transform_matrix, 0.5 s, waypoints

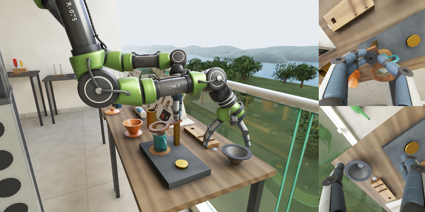R 518 -411 139, 0 1 -100, -74 68 1, 126, tips 0 -75 146, 12 74 146, -12 74 146. L 495 -173 177, 9 8 -99, -70 -70 -12, 23, tips 0 20 145, 12 -20 147, -12 -19 146. Base. Camera -18 -744 471, 56 77 -31, 80 -59 -1
right matrix: -0.677 -0.736 -0.001 0.518 -0.736 0.677 0.008 -0.411 -0.005 0.006 -1.000 0.139; gripper: 0.126; thumb: 0.000 -0.075 0.146; index: 0.012 0.074 0.146; middle: -0.012 0.074 0.146
left matrix: 0.706 -0.702 0.091 0.495 -0.708 -0.702 0.080 -0.173 0.008 -0.120 -0.993 0.177; gripper: 0.023; thumb: 0.000 0.020 0.145; index: 0.012 -0.020 0.147; middle: -0.012 -0.019 0.146
base: 0.000 0.000 0.000

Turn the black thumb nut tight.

right matrix: -0.677 -0.736 -0.002 0.518 -0.736 0.677 0.007 -0.411 -0.004 0.006 -1.000 0.139; middle: -0.012 0.073 0.146
left matrix: -0.185 -0.977 0.107 0.494 -0.983 0.183 -0.022 -0.174 0.002 -0.110 -0.994 0.177; gripper: 0.008; thumb: 0.000 0.008 0.141; index: 0.012 -0.009 0.143; middle: -0.012 -0.011 0.143
